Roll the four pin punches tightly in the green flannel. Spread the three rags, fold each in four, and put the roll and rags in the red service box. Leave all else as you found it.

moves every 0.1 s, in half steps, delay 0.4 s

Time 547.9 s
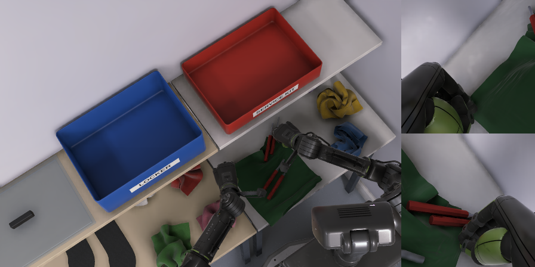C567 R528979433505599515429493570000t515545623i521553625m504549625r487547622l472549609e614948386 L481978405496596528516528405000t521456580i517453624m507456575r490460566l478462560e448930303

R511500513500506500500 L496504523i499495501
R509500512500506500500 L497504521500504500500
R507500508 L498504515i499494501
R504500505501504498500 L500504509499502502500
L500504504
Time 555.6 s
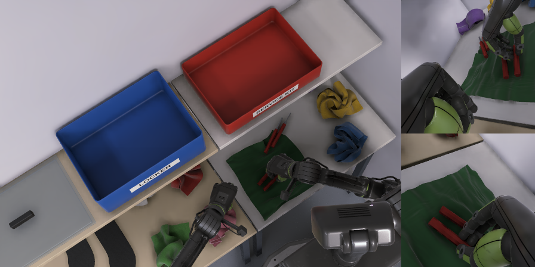C567 R520977399496600496423500563002t516539623i521556625m504556625r487552621l473553609e612954375 L483959379510597524464526410000t521456580i517452625m507456575r490460566l478462560e431901283

Rt500500502i500497501m500498502l499500500
Rm500497501l500501500
Rt500501501
Rt500505498i500495498m500498499
Rt501509497i500493498m500497499r500497500l500499500
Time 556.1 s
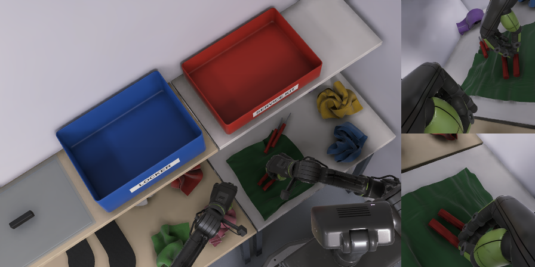C567 R520975399497600496422500563000t515542623i521554625m504553625r487551621l473552609e612954375 L483959379510597524464526410000t521456580i517452625m507456575r490460566l478462560e431901283

Rt500505498i500496498m500498499r500499500
hold
R502496501t500503499i499498499m500501500r500502500l500501500
R501492503t500497500i500503500m500506500r500506501l500506500
R496488507t500491500i500509500m500509500r500509500l500509500
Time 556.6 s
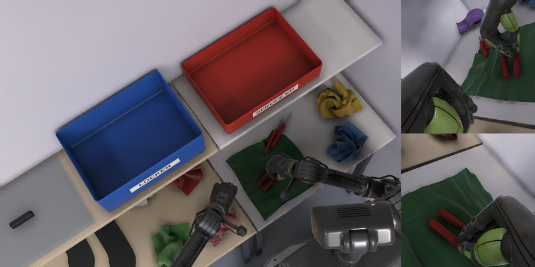C567 R520975399497600496422500563000t515542624i521551626m504550625r487551621l472553609e612954375 L483959379510597524464526410000t521456580i517452624m507456575r490460566l478462560e431901283

R491488511t500489501i500513501m500511501r501509500l500510500
R488492516i500508500m500508501r500508500l500507500
R487496520500498500500t500496500l500505500
R487500520
R490502517
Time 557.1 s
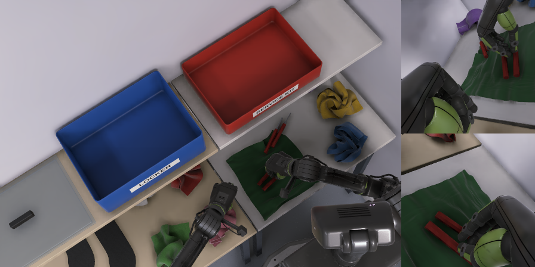C567 R519974400497600496422500563004t515537624i521557626m504556625r487557621l472559609e611953376 L483959379510597524464526410000t521456580i517452625m507456575r490460566l478462560e431901283

R494504510
R498508503
R500506500
hold
hold
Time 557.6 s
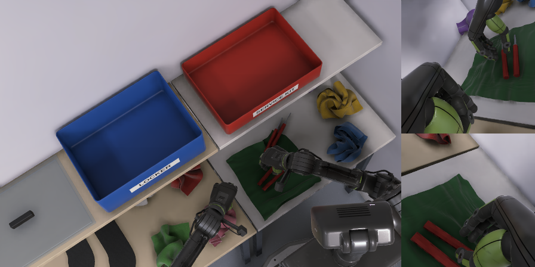C567 R516974405497600496421500562016t515531624i521562626m504562626r487563622l472565609e607953380 L483959379510597524464526410000t521456580i517452625m507456575r490460566l478462560e431901283

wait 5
R503500499
R503502499
R503504499
R503506499500498500500
R503508499
R503508499
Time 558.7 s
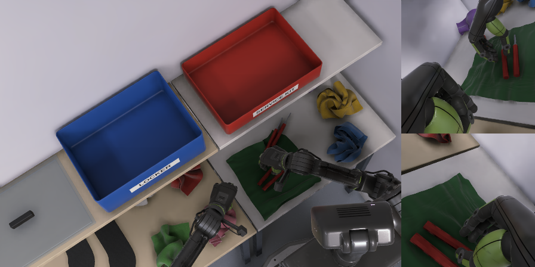C567 R515975406497600496422500562016t515531624i521562626m504562626r487563622l472565609e607953379 L483959379510597524464526410000t521456580i517452625m507456575r490460566l478462560e431901283

R503508499
R501506498
hold
hold
hold
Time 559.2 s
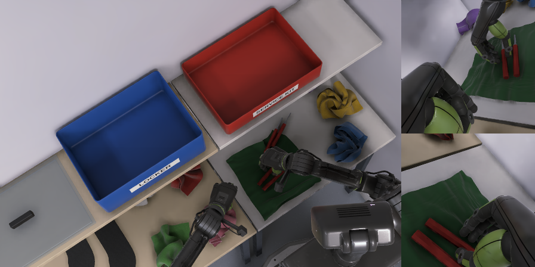C567 R515977406497600496421500561016t515531624i521562626m504562626r487563622l472565609e607953379 L483959379510597524464526410000t521456580i517452625m507456575r490460566l478462560e431901283

R503500499
R503502499m501501500
hold
R503502499
hold
R503504499
Rm500502500
Rm499502500
Ri500501500
Rt500499501
hold
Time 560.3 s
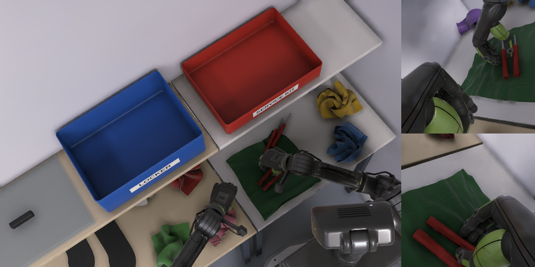C567 R515979406497600496421500561016t515531624i521562626m505562625r487563622l472565609e608953378 L483959379510597524464526410000t521456580i517452625m507456575r490460566l478462560e431901283

Rt500504500i500495500m500496500r500495500l500495500
Rt500505500
Rt500506500i500494500r500495500l500495500
R502502501t500501500i500498500m500496501r500495500l500494500
Ri500499499m500496500r500495500l500495500
Rt500500499m500495500r500494500l501494500
Rt500503499i500498499m500499499r500499500l501495500
R503504499t500509498i499495499m500499499r500498499l500498500
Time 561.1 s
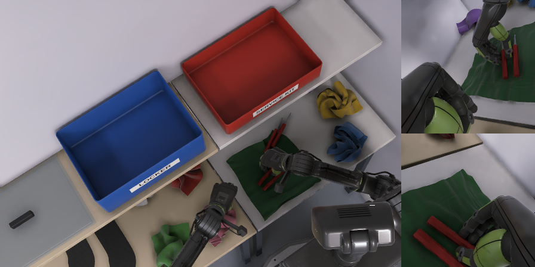C567 R515978405497600496421500561011t515534625i521559626m504560625r487558622l472561609e608953378 L483959379510597524464526410000t521456580i517452625m507456575r490460566l478462560e431901283

Rt501514496i499493498m501498499r501498499
Rt501518495i499491498m501497499
Ri500491497
hold
Rm500496499
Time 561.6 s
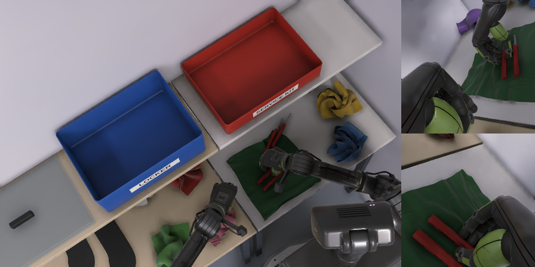C567 R515978406497600496421500561010t515533625i521558625m504557625r487554622l472553609e608953379 L483959379510597524464526410000t521456580i517452625m507456575r490460566l478462560e431901283

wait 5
R501500498
R501496498
R501488498
R503482499
R504480497499502502500
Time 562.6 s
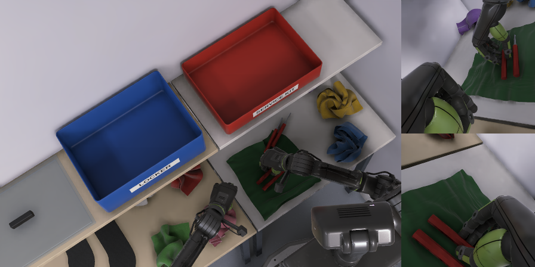C567 R515978406497600496421500561008t516534625i521558626m504556625r488554622l472554609e608953379 L483959379510597524464526410000t521456580i517452625m507456575r490460566l478462560e431901283

R506480494499504502500
R510484487500508500500
R513490480500510500500
R517494473500514500500
R522494469500518500500
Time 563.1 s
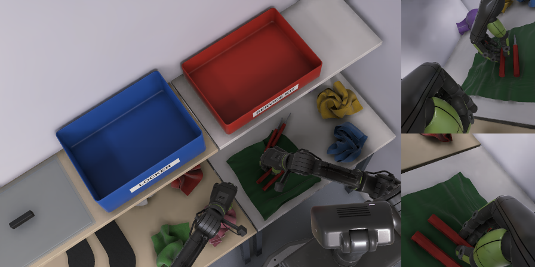C567 R516975405497600496422500562008t516535625i521558626m504557626r488553622l472554609e607953379 L483959379510597524464526410000t521456580i517452625m507456575r490460566l478462560e431901283

R526496466500518500500
R526500466500518500500
R521502471500516500500
R516504475500514500500
R512508482500510500500
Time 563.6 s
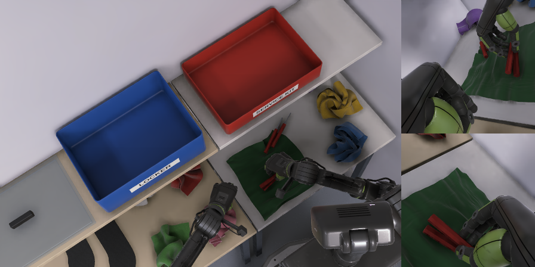C567 R520973399496600496430500572008t516535625i521558626m504557626r488553622l472554609e608955374 L483959379510597524464526410000t521456580i517452625m507456575r490460566l478462560e431901283

R509510489
R506510494
R503508499
hold
hold
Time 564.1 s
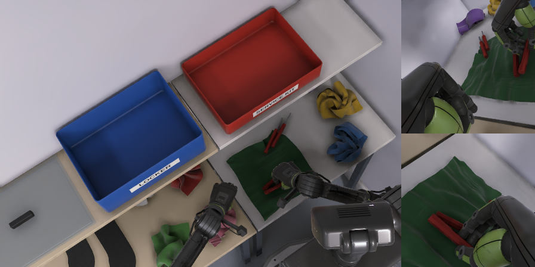C567 R524975392495600496440500580008t516535625i521558626m504557626r488553622l472554609e611957365 L483959379510597524464526410000t521456580i517452625m507456575r490460566l478462560e431901283

R503498499
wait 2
R503498499
R503500499
R503502499500496500500
R502502501
R502502501502496501500
R502500501502496501500
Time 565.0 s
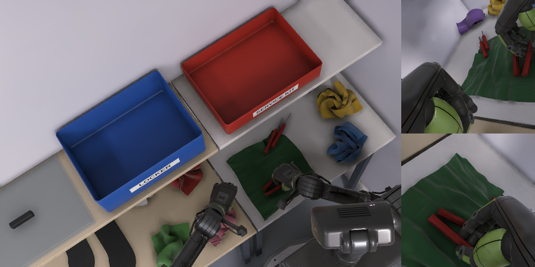C567 R525977392496600496440500580008t516535625i521558626m504557626r488553622l472554609e612957364 L483959379510597524464526410000t521456580i517452625m507456575r490460566l478462560e431901283

hold
R503498499
hold
hold
Ri499490497m500496498l500499500
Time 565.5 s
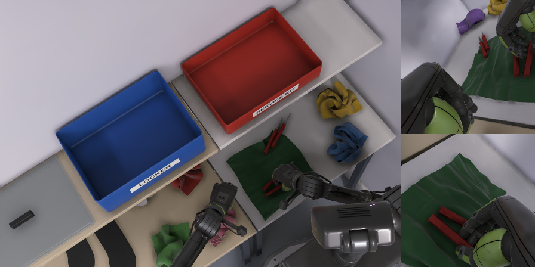C567 R525978392496600497437500578008t516535625i521558626m504557626r488553622l472554609e613957365 L483959379510597524464526410000t521456580i517452625m507456575r490460566l478462560e431901283

Rt500512496i499493498m500498498r500501499l500502500
Rt500503498i499500499m500503499r500505500l500506500
R502498497t499497500i500504500m500506500r500506500l500510500
Rt499496500i500504499r500505500
Rt500496500m500504500r500506500l501506500
Rm500502500
Rt500499500m500501500
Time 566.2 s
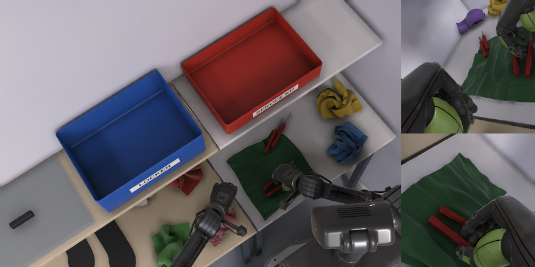C567 R525978392496600497437500578010t515535624i521560626m504559625r488556621l472557609e614957365 L483959379510597524464526410000t521456580i517452625m507456575r490460566l478462560e431901283

Rl500501500
hold
hold
R502494501
R502490501498498499500
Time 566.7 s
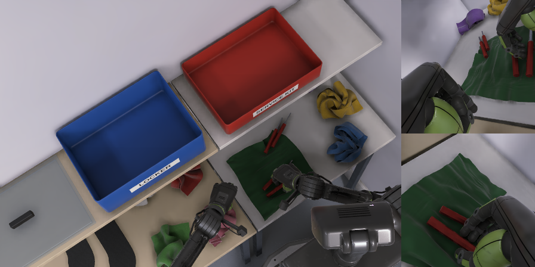C567 R525978392496600497437500578017t515530624i521563625m504563625r488563622l473565609e614957365 L483959379510597524464526410000t521456580i517452625m507456575r490460566l478462560e431901283

R500484500
R499480502500498500500
R497482510501496498500
R494486515501492498500
R488490521500488500500
R486496524499488502500
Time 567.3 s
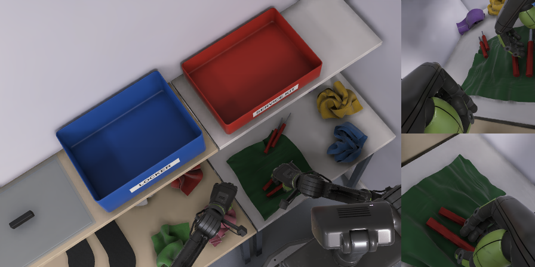C567 R525976392496600496436501577018t515530625i521563625m504563625r488563622l473565609e613957366 L483959379510597524464526410000t521456580i517452625m507456575r490460566l478462560e431901283

R486500524499488502500
R489504519500490500500
R494506510502494501500
R499506502
hold
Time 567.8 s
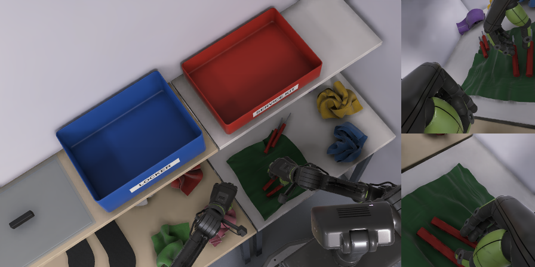C567 R522973397497600496430501572018t515530625i521563625m504563625r488563622l473565609e610955371 L483959379510597524464526410000t521456580i517452625m507456575r490460566l478462560e431901283

R503500499
R503500499
hold
hold
R503500499500498500500
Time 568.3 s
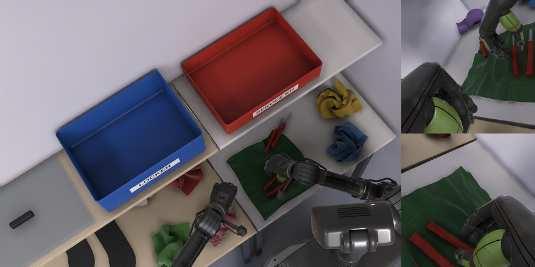C567 R520975399497600496427500568018t515530625i521563625m504563625r488563622l473565609e610955373 L483959379510597524464526410000t521456580i517452625m507456575r490460566l478462560e431901283

R503502499
R502504501500496500500
R502508501500494500500
R502508501500494500500
R501508498499494502500
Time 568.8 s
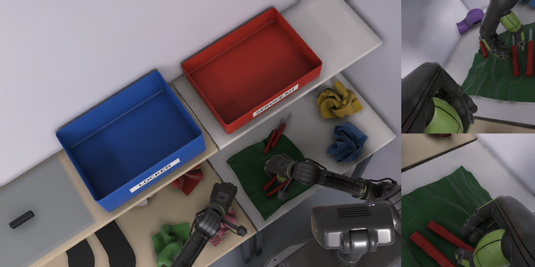C567 R520975399497600496426500568018t515530625i521563625m504563625r488563622l473565609e610955373 L483959379510597524464526410000t521456580i517452625m507456575r490460566l478462560e431901283

R501506498499496502500
R502504501500498500500
R502500501500498500500
hold
Rt500501500
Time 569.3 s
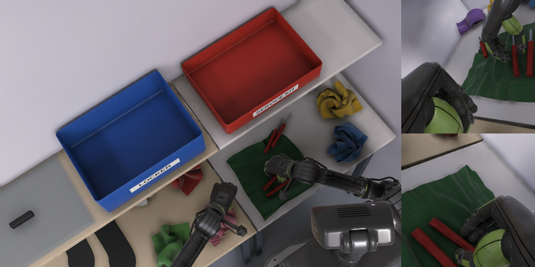C567 R520978399497600496423500564018t515530625i521563625m504563625r488563622l473565609e611954374 L483959379510597524464526410000t521456580i517452625m507456575r490460566l478462560e431901283

hold
hold
R501500498
R501504498
hold
R503506499
R503504499
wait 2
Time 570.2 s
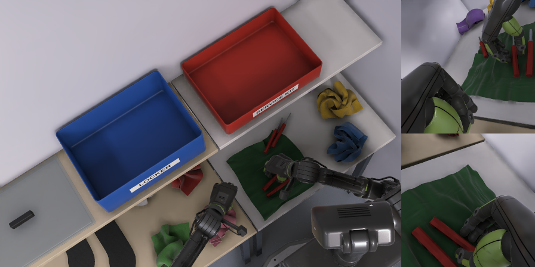C567 R519978400497600496422500563017t515531625i521563625m504562625r488563622l473565609e612954374 L483959379510597524464526410000t521456580i517452625m507456575r490460566l478462560e431901283

Rt500505500i500496501m500496501r500495500l500494500
hold
Rt500506500i500495500m500496500r500495500l500494500
Rt500506499i500493499m500495500r500495500l500494500
Rt500501499i500498499m500495500r500495500l500494500
R503504499t500503499i500498499m500499500r500495500
Rt501510498i500495499m500499499r500496500
Rt501516496i500492498m500498499
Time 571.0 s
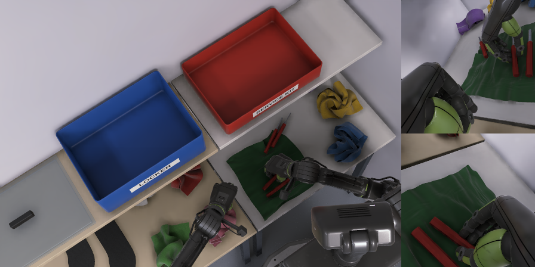C567 R519978400497600496422500563011t515533625i521560626m504559625r488559622l472559609e612954374 L483959379510597524464526410000t521456580i517452625m507456575r490460566l478462560e431901283

Rt502519494i499490497m500497498r500497499
Rt501519494m500496498
hold
Rt501518494
hold
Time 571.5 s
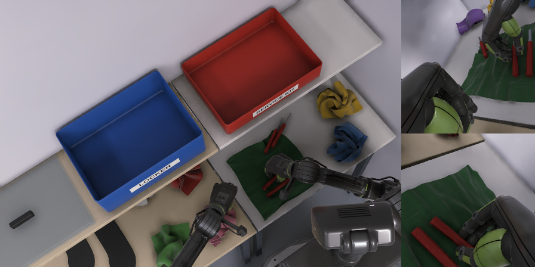C567 R519978400497600496422500563008t515534625i522558626m504557625r487554622l472554609e612954374 L483959379510597524464526410000t521456580i517452625m507456575r490460566l478462560e431901283

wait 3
R503500499
R503496499
R503490499
R503484499
R504482497500502500500
R504484493500504500500
R506486490502508501500
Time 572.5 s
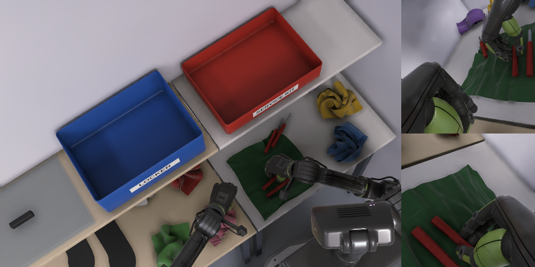C567 R520978400497600495422501563008t515535625i521558626m504557625r487553622l472554609e612954374 L483959379510597524464526410000t521456580i517452625m507456575r490460566l478462560e431901283

R510490487502512501500
R511494485500512500500
R511498485500512500500
R510500487500512500500
R508502491500510500500
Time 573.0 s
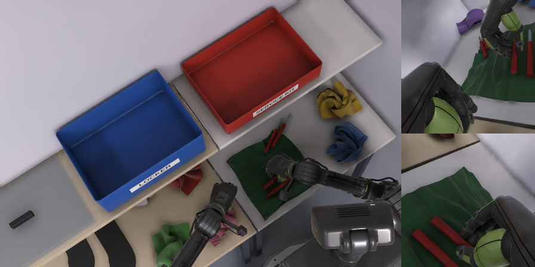C567 R520975398497600496425500566008t515535625i521558626m504557625r487553622l472554609e611954374 L483959379510597524464526410000t521456580i517452625m507456575r490460566l478462560e431901283

R506502494
R504502497
hold
hold
hold
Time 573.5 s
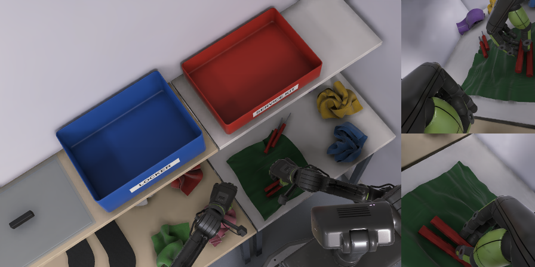C567 R522975395496600496433500574008t515535625i521558626m504557625r487553622l472554609e611956369 L483959379510597524464526410000t521456580i517452625m507456575r490460566l478462560e431901283

R503498499
R501496498
R500494500
R500494500500500500500
hold
hold
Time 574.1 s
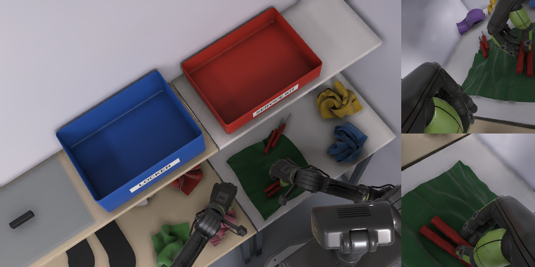C567 R523975395496600496433500574008t515535625i521559626m504557625r487553622l472554609e611956368 L483959379510597524464526410000t521456580i517452625m507456575r490460566l478462560e431901283

hold
R503498499t500509497i500495498m500498499r500499499
Rt500501500i500499500m500499500r500499500
Rt500498500i500502500m500502500r500502500l500502500
Rt500496500i500504500m500505500r500505500l500505500
Rt500496500i500505500m500505500r500506500l500506500
